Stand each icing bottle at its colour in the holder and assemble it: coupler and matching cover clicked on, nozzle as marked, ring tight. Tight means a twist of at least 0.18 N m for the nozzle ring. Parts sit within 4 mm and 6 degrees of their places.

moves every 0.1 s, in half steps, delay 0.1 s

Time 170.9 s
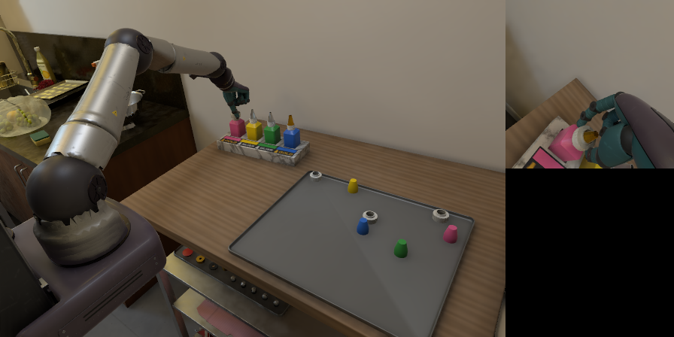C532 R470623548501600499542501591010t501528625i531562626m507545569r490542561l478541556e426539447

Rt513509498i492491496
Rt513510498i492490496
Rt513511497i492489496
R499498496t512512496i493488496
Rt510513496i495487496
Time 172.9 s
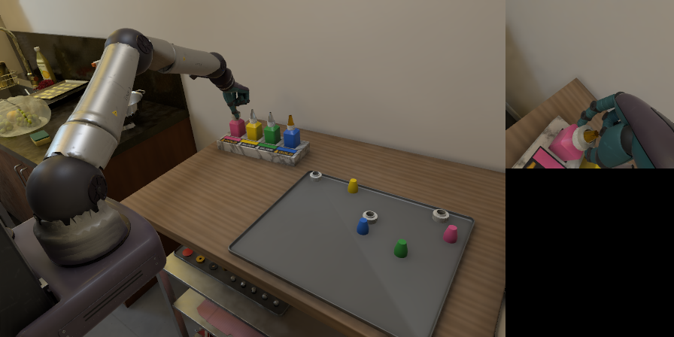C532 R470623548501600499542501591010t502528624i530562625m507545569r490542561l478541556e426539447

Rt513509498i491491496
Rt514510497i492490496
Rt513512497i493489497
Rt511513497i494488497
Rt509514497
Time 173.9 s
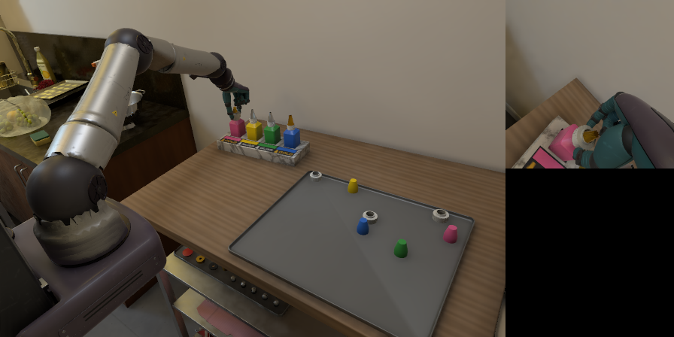C532 R469623548501600499542501591023t518519625i514571626m507545569r490542561l478541556e426539447

Rt482505500i517495500
Rt484507500i515493500
Rt493509499i507492499
Rt502512499i498489498
Rt508514499i493487497
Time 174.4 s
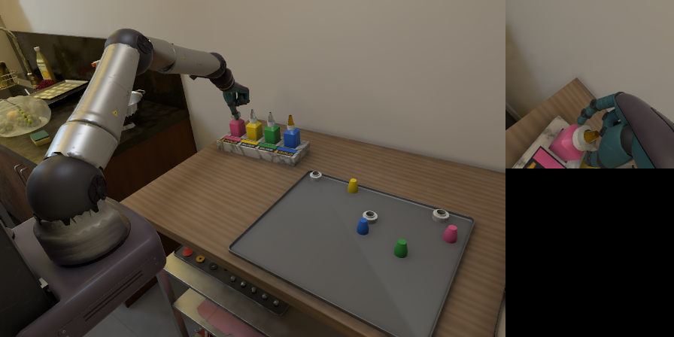C532 R469624548501600499542501591012t499527624i533563625m507545569r490542561l478541556e426539447

Rt511509500
Ri494491497
Rt511508499i493491497
Rt511508498i492491496
Rt513509497i492491496
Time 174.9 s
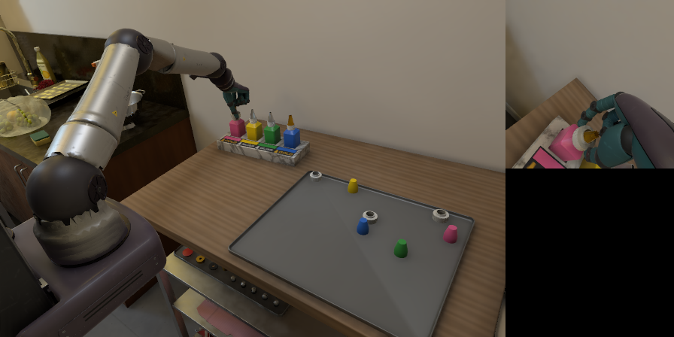C532 R469623548501600499542501591011t503527625i529563625m507545569r490542561l478541556e426539447

Rt513510497i492490496
Rt513511497i492490496
Rt512513497i494488497
Rt510514497i496488497
Rt505500500i497500500
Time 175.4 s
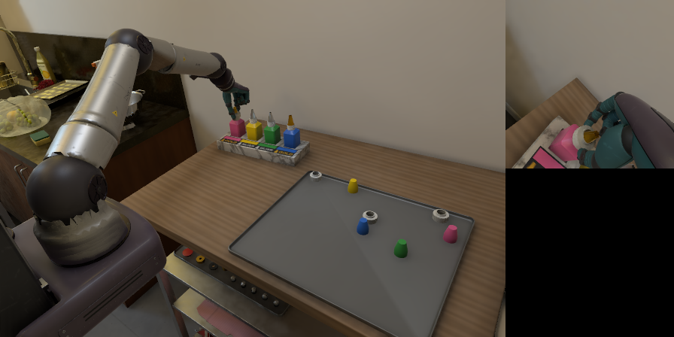C532 R470624548501600499542501591018t515523625i517567626m507545569r490542561l478541556e426539447

Rt502498500i498502500
Rt501496500i499504500
Rt498497500i501503500
Rt491499500i508501500
Rt484503500i515497500
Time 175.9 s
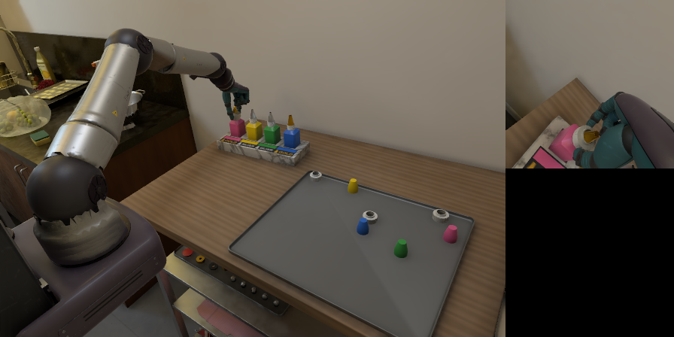C532 R469624548501600499542501591024t516519625i516571626m507545569r490542561l478541556e426539447

Rt483507499i517493499
Rt489508499i511492499
Rt498510500i501490499
Rt506513500i494488498
Rt509513499i492487497
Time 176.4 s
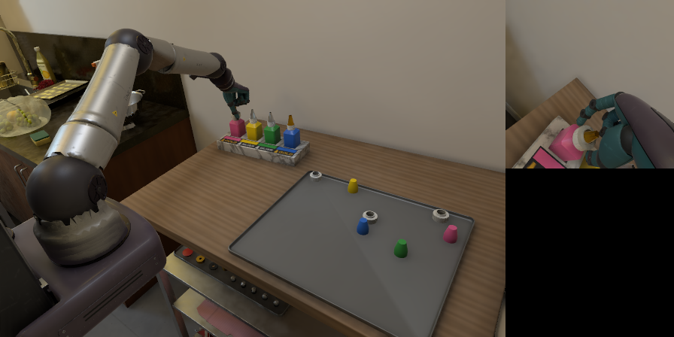C532 R469624548501600499542501591010t499529624i532561625m507545569r490542561l478541556e426539447

Rt511508499i494491497
Ri494491497
Rt511507499i493491497
Rt512509498i492491496
Rt513509497i492491496
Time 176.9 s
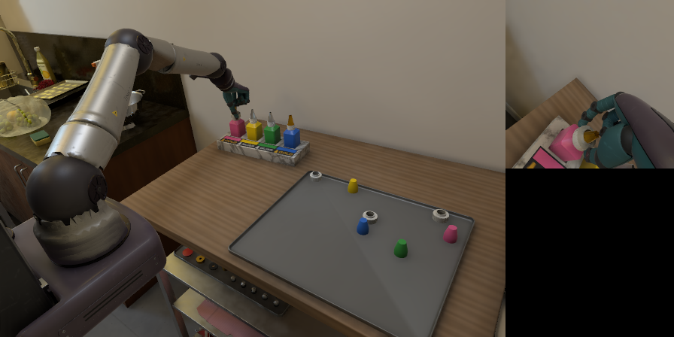C532 R469624548501600499542501591012t504527625i528563626m507545569r490542561l478541556e426539447

Rt513511497i492490496
Rt512512496i493489496
Rt510513497
Rt508514497
Rt503499500i498502500
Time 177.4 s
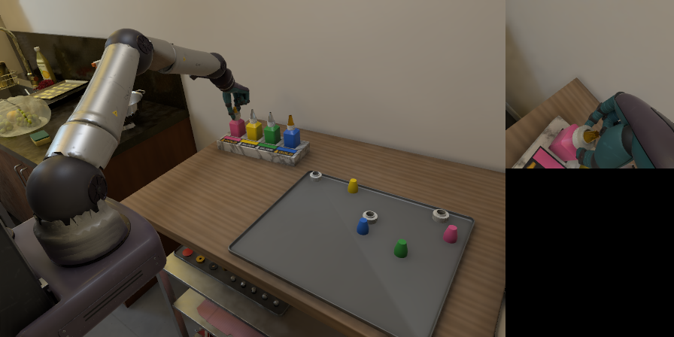C532 R470624548501600499542501591018t516523624i516567625m507545569r490542561l478541556e426539447

Rt502496500i498505500
Rt500496500i499505500
R500498497t494497500i505502500
Rt486501500i513499500
Rt482506500i517494500
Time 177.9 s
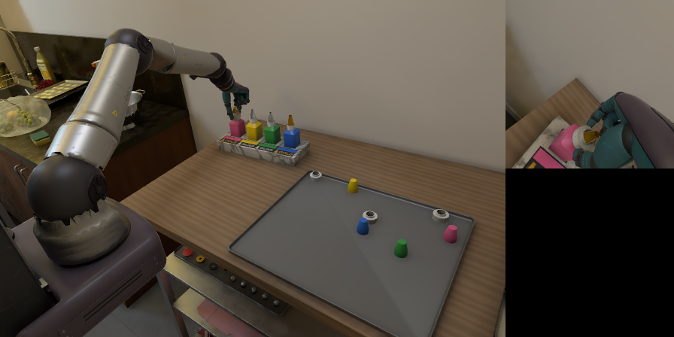C532 R469624548501600499542501591024t514519625i518572625m507545569r490542561l478541556e426539447

Rt485508500i513492500
Rt495509499i505491499
Rt504512499i497489498
Rt509514499i493487497
Rt510509500
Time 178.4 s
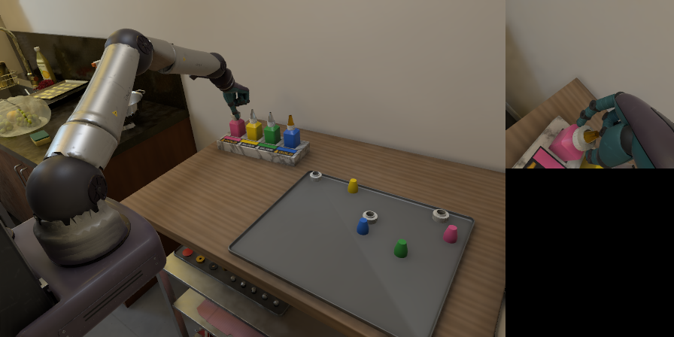C532 R469624548501600499542501591009t500529624i532561625m507545569r490542561l478541556e426539447

Rt511508499i494491497
Rt511508499i493491497
Rt512508498i492491496
Rt512509498i491491496
Rt513510497i492490496
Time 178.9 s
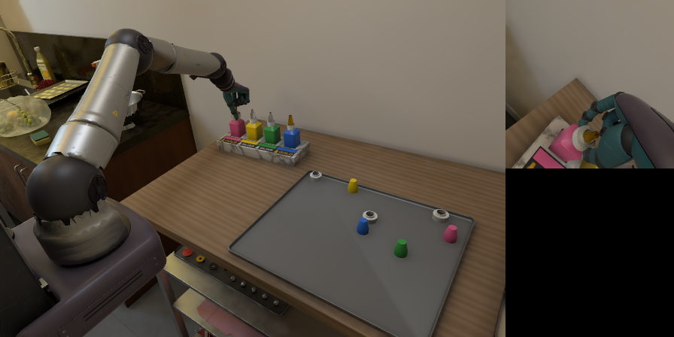C532 R470624548501600499542501591013t505526625i527564626m507545569r490542561l478541556e426539447

Rt512512496i493490496
Rt511513496i494488496
Rt509514497i496488497
Rt504500500i497501500
Rt502497500i499504500
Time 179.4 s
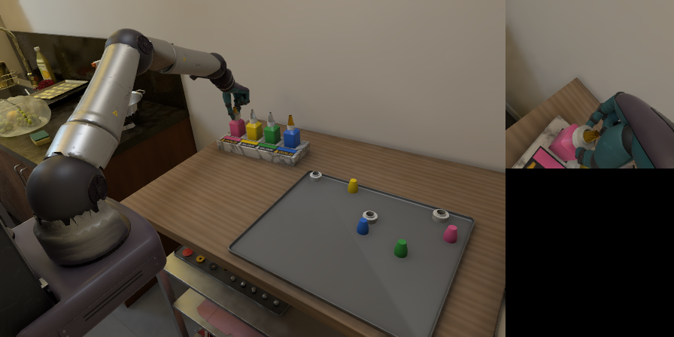C532 R470624548501600499542501591018t517523624i515567625m507545569r490542561l478541556e426539447

Rt501495500i500505500
Rt497496500i503503500
R501500496t489499500i510500500
Rt482504500i515496500
Rt483508500i516493500
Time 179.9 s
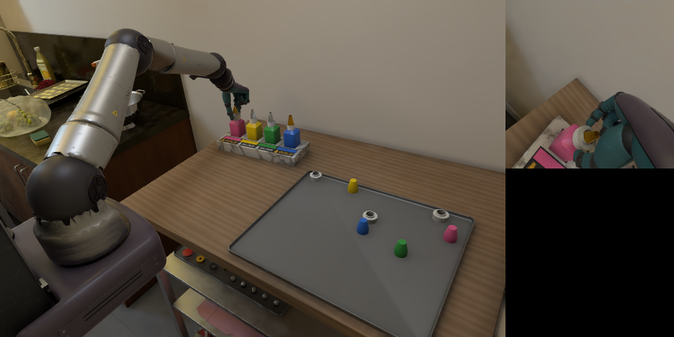C532 R469624548501600499542501591024t511519625i521571626m507545569r490542561l478541556e426539447

Rt491509500i509492500
Rt501511499i500490498
Rt507513499i493487497
Rt509513498i493487496
Rt510508499i493490497
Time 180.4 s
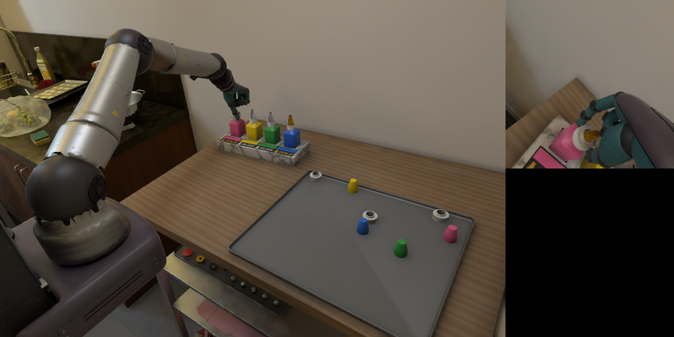C532 R470624548501600499542501591009t500530624i531562625m507545569r490542561l478541556e426539447

Rt511507499
Rt512507499i492491497
Rt512508498i492491496
Rt513510497i492490496
Rt512511497i492489496
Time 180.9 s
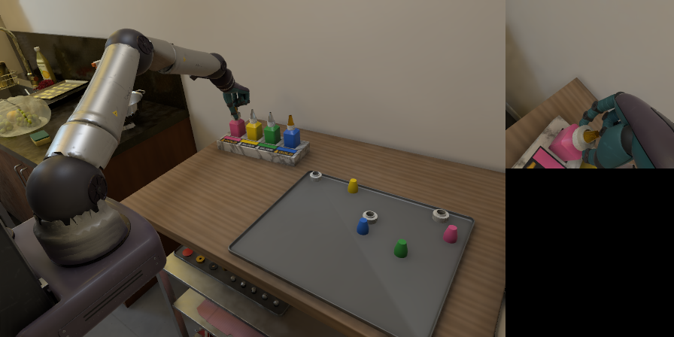C532 R470624548501600499542501591015t507525625i525565626m507545569r490542561l478541556e426539447

Rt511512497i493488497
Rt509513497
Rt507514497
Rt502498500i499502500
Rt501495500i499505500
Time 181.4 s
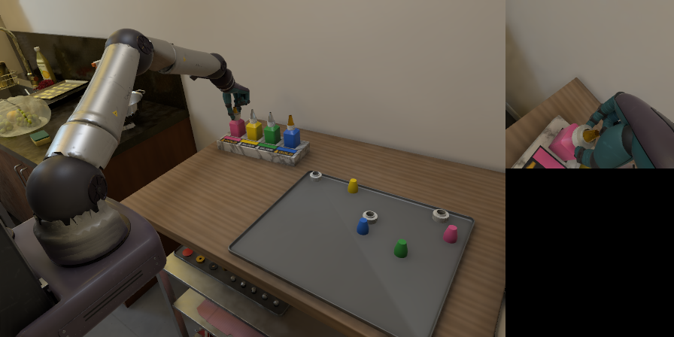C532 R470624548501600499542501591017t518524625i515567626m507545569r490542561l478541556e426539447

Rt498495499i500504499
Rt492497499i507502499
Rt485502500i514498500
Rt482506500i517494500
Rt487508500i512492500
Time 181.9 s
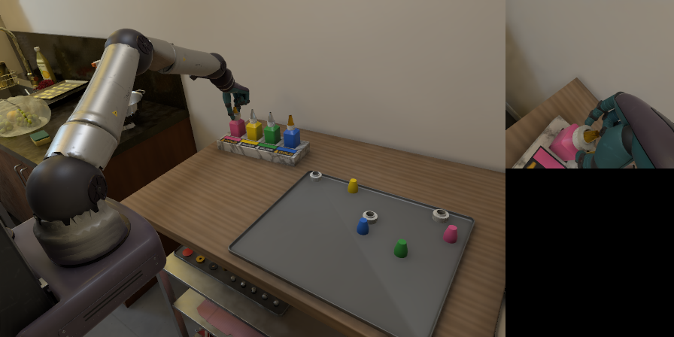C532 R470624548501600499542501591023t507520624i525570625m507545569r490542561l478541556e426539447

Rt496510500i503491499
Rt505513500i495488498
Rt509514499i492487497
Rt511509499i494490497
Rt511508499i494490497
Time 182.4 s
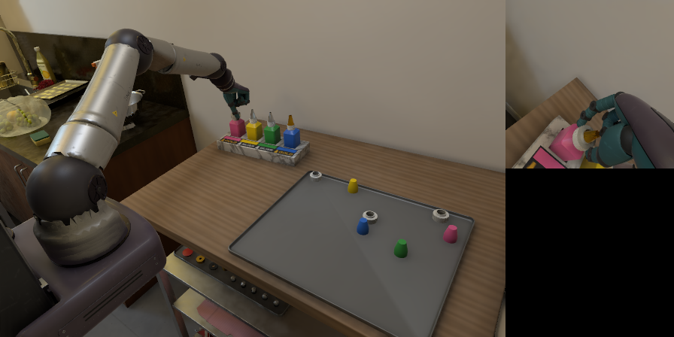C532 R470624548501600499542501591009t500530624i531562626m507545569r490542561l478541556e426539447

Rt512508499i493490497
Rt512508498i492491496
Rt513509498i491490496
Rt513510497i491490496
Rt512512497i493489496
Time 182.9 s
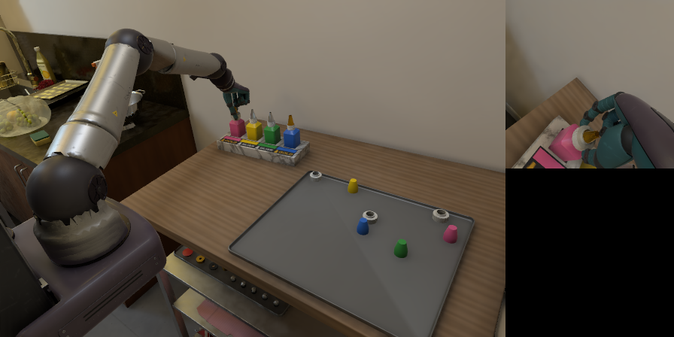C532 R470624548501600499542501591016t508524625i524566626m507545569r490542561l478541556e426539447

Rt510513496i494488496
Rt508514496
Rt503499499i498501500
Rt501496500i500504500
Rt499495500i499505500
